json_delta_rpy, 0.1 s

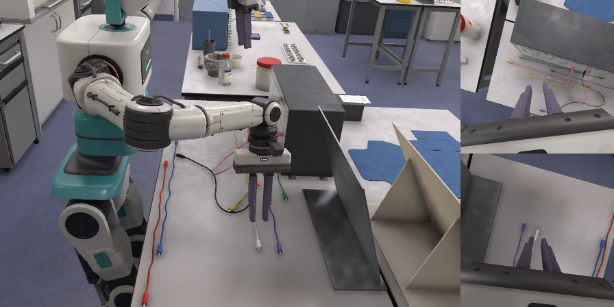R 457 -373 943, 2 -20 -98, -99 -10 0, 21. L 442 239 1203, 13 6 -99, 42 -91 0, 30. Base. Camera 323 -1235 1593, 6 87 -48, 100 -3 5

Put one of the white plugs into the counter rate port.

{}
